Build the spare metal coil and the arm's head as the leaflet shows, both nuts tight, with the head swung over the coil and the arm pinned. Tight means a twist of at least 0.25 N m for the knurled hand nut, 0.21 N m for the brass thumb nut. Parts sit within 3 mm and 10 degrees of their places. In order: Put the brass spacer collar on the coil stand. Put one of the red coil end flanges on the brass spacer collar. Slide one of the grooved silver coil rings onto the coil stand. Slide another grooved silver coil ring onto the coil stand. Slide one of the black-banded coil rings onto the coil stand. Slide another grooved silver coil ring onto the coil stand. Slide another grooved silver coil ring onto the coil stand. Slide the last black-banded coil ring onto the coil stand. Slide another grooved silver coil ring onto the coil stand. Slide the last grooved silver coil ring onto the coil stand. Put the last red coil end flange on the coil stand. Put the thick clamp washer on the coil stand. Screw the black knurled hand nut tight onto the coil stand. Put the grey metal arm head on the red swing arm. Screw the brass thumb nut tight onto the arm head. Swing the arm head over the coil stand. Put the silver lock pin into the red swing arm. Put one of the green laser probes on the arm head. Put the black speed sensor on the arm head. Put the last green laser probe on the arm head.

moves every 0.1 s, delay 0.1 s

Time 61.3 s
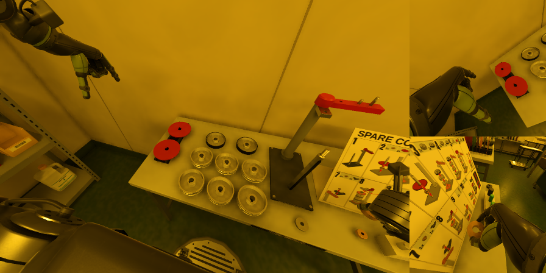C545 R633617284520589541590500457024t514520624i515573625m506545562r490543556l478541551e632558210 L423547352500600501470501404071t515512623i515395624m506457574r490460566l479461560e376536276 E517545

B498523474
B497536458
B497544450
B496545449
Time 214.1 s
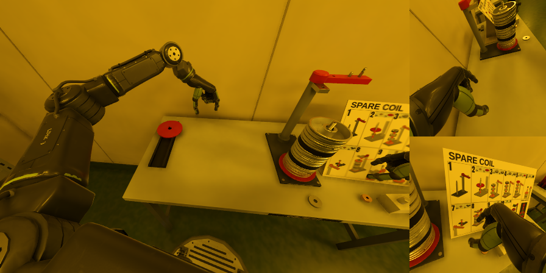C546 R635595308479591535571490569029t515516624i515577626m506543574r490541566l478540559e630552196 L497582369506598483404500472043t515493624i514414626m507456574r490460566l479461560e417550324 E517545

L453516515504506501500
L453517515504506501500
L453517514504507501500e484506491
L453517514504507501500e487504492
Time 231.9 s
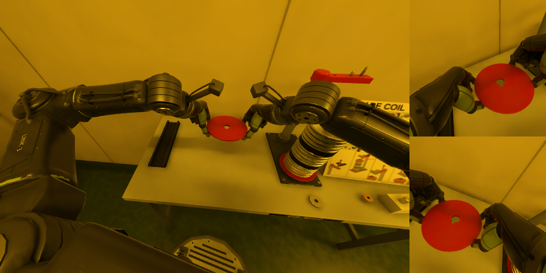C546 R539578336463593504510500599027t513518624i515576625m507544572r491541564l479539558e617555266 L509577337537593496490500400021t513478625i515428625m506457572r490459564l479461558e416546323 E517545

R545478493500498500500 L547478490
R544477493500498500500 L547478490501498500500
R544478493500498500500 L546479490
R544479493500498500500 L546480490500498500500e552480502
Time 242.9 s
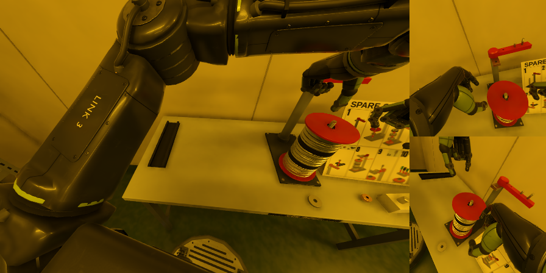C545 R616562309473596493455494589034t516513613i516580611m507544574r490541566l479539560e632554229 L575542326537592512513508401029t515484625i515423625m506457574r490459566l479461560e485511308 E517545

R501517470501483496500t499499500i500499497m499500500r500499500l500499500 L499491500
R497524475502484496500t499499497i500501500
R492529482502484496500t500499491i499505499m500500501r500500501l500500501
R489532487502483496500t500500494i500502499
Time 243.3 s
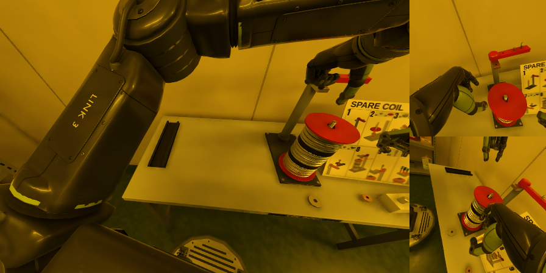C545 R616573296483598490431495572030t516515610i516578609m506544574r490540566l478539560e632557219 L575539326537592512513508401029t515484625i515423625m506457574r490459566l479461560e485510306 E517545

R487534491503483496500 L498499500
R486535494503484496500e500503494
R485535496503484497500e500502499
R484534498504483497500
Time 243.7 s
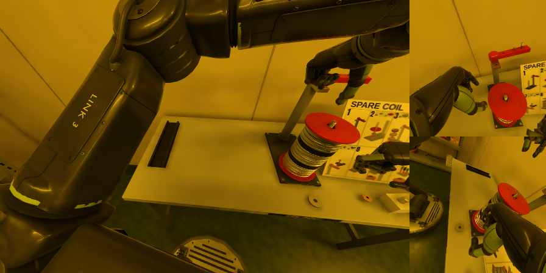C545 R611589293491599490415497552031t516516607i516579608m506544574r490540566l478539560e632558216 L575539326537592512513508401029t515484625i515423625m506457574r490459566l479461560e485510306 E517545

R483534500504483497500
R483534501504484497500
R483534502504484498500
R483535502504484498500
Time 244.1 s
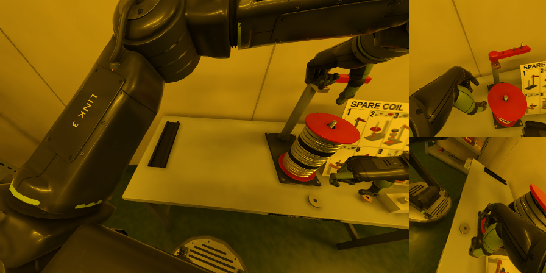C545 R604605294497600495404498528031t516516607i516579608m506544574r490540566l478539560e632563219 L575539326537592512513508401029t515484625i515423625m506457574r490459566l479461560e485510306 E517545

R485537502504485498500
R487538502504488499500
R492531501503492499500
R496521500
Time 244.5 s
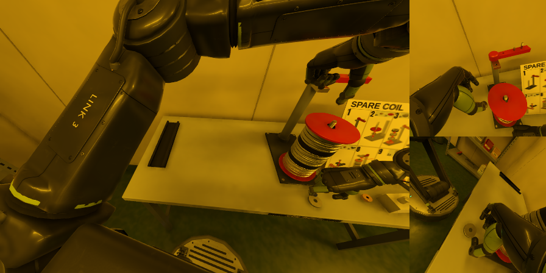C546 R599621295499600500400499510031t516516607i516579608m506544574r490540566l478539560e631569223 L575539326537592512513508401029t515484625i515423625m506457574r490459566l479461560e485510306 E517545

R498510499
hold
hold
hold
hold
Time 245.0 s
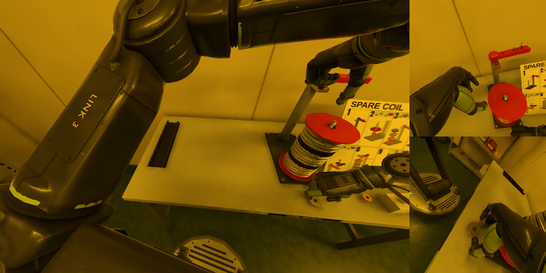C545 R598624295500600500400500509031t516516607i516579608m506544574r490540566l478539560e631569223 L575539326537592512513508401029t515484625i515423625m506457574r490459566l479461560e485510306 E517545

R499500501
R499502502
R499504502
R498504501
R498504501
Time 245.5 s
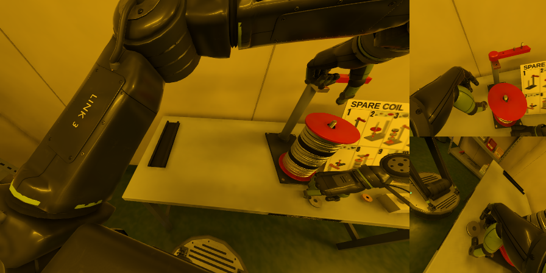C546 R598626296500600500400500510031t516516607i516579608m506544574r490540566l478539560e630570224 L575539326537592512513508401029t515484625i515423625m506457574r490459566l479461560e485510306 E517545

R499504501
R499504500
R499504500
R499504500
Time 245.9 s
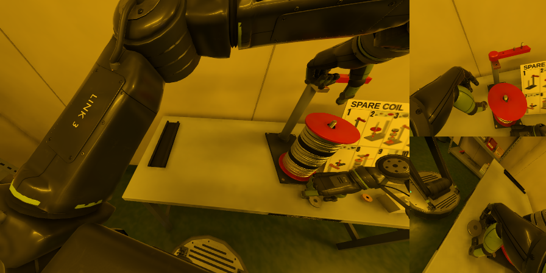C546 R598628296500600500400500509031t516516607i516579608m506544574r490540566l478539560e630571224 L575539326537592512513508401029t515484625i515423625m506457574r490459566l479461560e485510306 E517545

R499504500
R499504499
R499504499
R499499499
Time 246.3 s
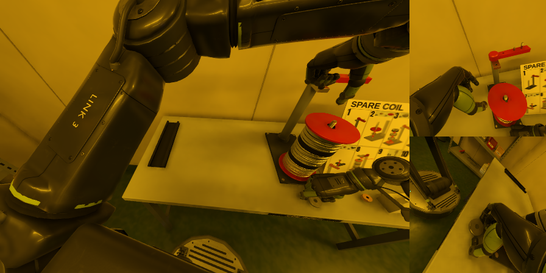C545 R598630296500600500400500510030t516516607i516579608m506544574r490540566l478539560e630572225 L575539326537592512513508401029t515484625i515423625m506457574r490459566l479461560e485510306 E517545

hold
hold
hold
hold
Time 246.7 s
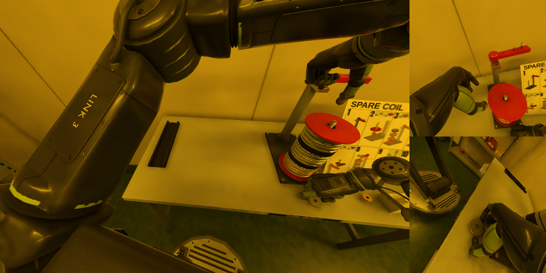C545 R598630296500600500400500510030t516516607i516579607m506544574r490540566l478539560e630572225 L575539326537592512513508401029t515484625i515423625m506457574r490459566l479461560e485510306 E517545

hold
Rt501505499i501495500
hold
Ri500495500
Rt500503500i500495500
Rt500503500i500495500
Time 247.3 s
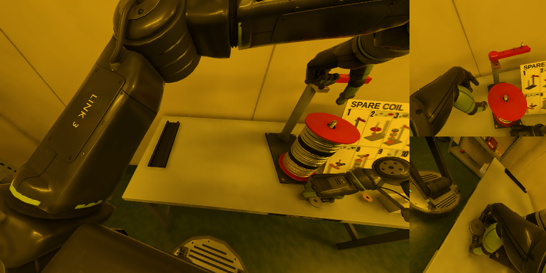C546 R598630296500600500400500510024t517520606i517574607m506544574r490540566l478539560e630572224 L575539326537592512513508401029t515484625i515423625m506457574r490459566l479461560e485510306 E517545

Rt500498500i500499500
Rt500501500i500498499m500500499r500500499l501500499
Rt500504499i501496498m500500497r500500497l501500497
hold
Rt501506499i501494499m500500497r500500497
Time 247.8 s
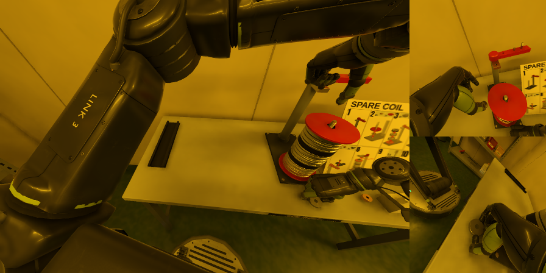C546 R598630296500600500400500510022t516521606i517571607m506544572r490540564l479539557e630572224 L575539326537592512513508401029t515484625i515423625m506457574r490459566l479461560e485510306 E517545

Rm500500497r500500497l501501497
Rm500500497
Rm500500497r500500497
Rt500506498m500500497r500501497l500500498
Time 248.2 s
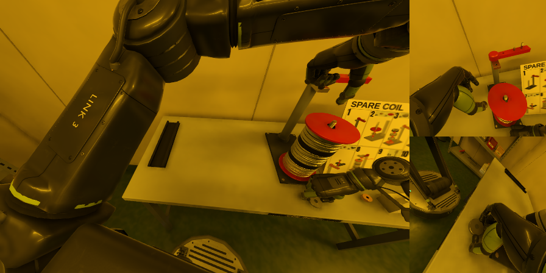C546 R598630296500600500400500510021t517521607i517571608m506544568r490540561l479540555e630572224 L575539326537592512513508401029t515484625i515423625m506457574r490459566l479461560e485510306 E517545

hold
R499497499m500500497r500501497l500500498
R499489499
R502479498499501500500
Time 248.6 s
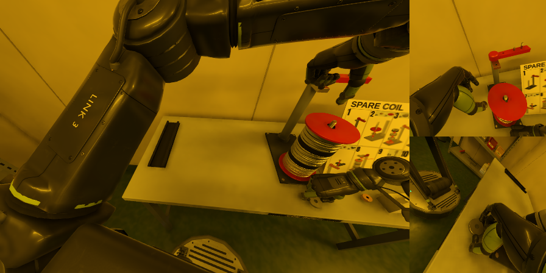C546 R598628296500600500400500509021t517521607i517571608m506544565r490541557l479540552e630571224 L575539326537592512513508401029t515484625i515423625m506457574r490459566l479461560e485510306 E517545

R510471496498503500500m500501498r500501499l500501499
R517465494498505500500
R521459493498507501500
R522455495498509501500r500501499l500501499
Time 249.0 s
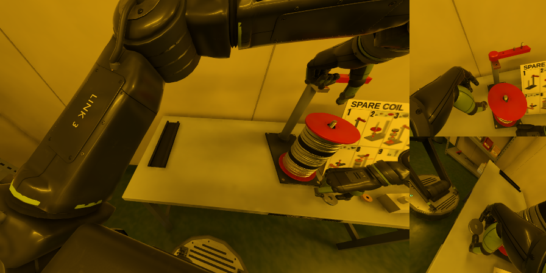C546 R604616294499600498401500515022t517521607i517571608m506545563r490542557l478541552e631568222 L575539326537592512513508401029t515484625i515423625m506457574r490459566l479461560e485510306 E517545

R519453498498509501500
R515451501499509501500
R513450504499509501500
R511449507500509501500
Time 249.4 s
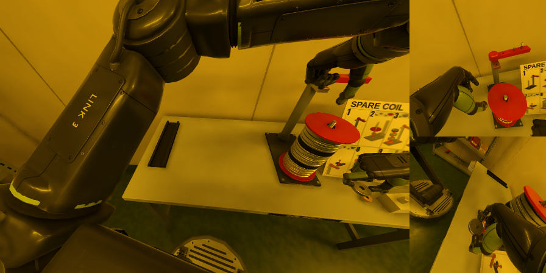C545 R612595294497600496404498529022t517521607i517571608m506545563r490543556l478542551e632562220 L575539326537592512513508401029t515484625i515423625m506457574r490459566l479461560e485510306 E517545

R508450511500509500500e500489513
R505451514500509499500e499488519
R501453520501509499500e498488526
R498457526501508499500e496487531
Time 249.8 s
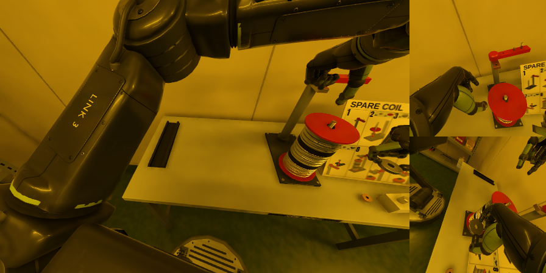C545 R616571301496600498410497544022t517521607i517571608m506545563r490543556l478542551e631556229 L575539326537592512513508401029t515484625i515423625m506457574r490459566l479461560e485510307 E517545

R492464533501508498500
R486472538502509498500
R479483541502511498500
R473493541501511498500
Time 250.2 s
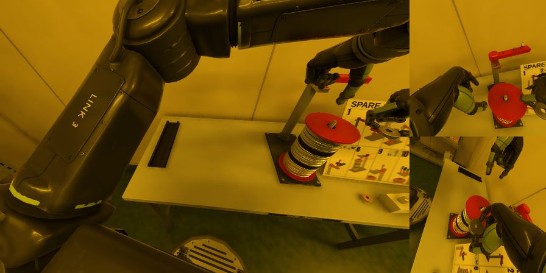C546 R611559317498600499417498556022t517521607i517571608m506545563r490543556l478542551e628551245 L575539326537592512513508401029t515484625i515423625m506457574r490459566l479461560e485509306 E517545

R470499539500512498500
R471503535500512498500
R476504525501510499500
R484502515501506500500
